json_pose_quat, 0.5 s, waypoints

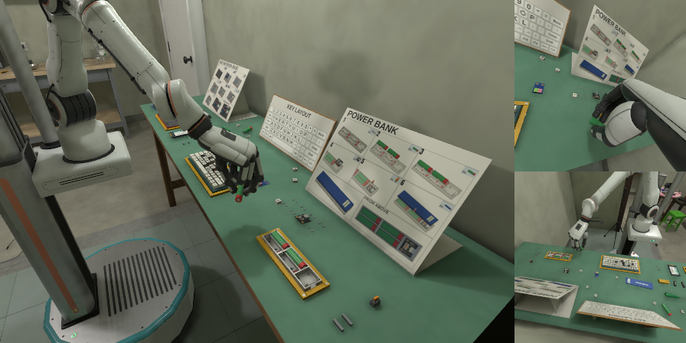R 427 -505 118, 2 -2 -100, 86 -52 3, 13, tips 22 48 176, 34 82 178, 9 82 178, -14 61 80, -31 60 72. Base. Camera 158 -1123 557, 40 77 -50, 88 -48 -3
{"arm": {"position": [0.427, -0.505, 0.118], "rotation": [0.013, 0.871, 0.492, 0.005], "gripper": 0.013, "thumb": [0.022, 0.048, 0.176], "index": [0.034, 0.082, 0.178], "middle": [0.009, 0.082, 0.178], "ring": [-0.014, 0.061, 0.080], "little": [-0.031, 0.060, 0.072]}, "base": [0.000, 0.000, 0.000]}

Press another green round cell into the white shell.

{"arm": {"position": [0.440, -0.602, 0.109], "rotation": [0.073, 0.756, 0.648, 0.064], "gripper": 0.000, "thumb": [0.022, 0.060, 0.173], "index": [0.033, 0.077, 0.176], "middle": [0.008, 0.076, 0.175], "little": [-0.030, 0.059, 0.072]}, "base": [0.000, 0.000, 0.001]}
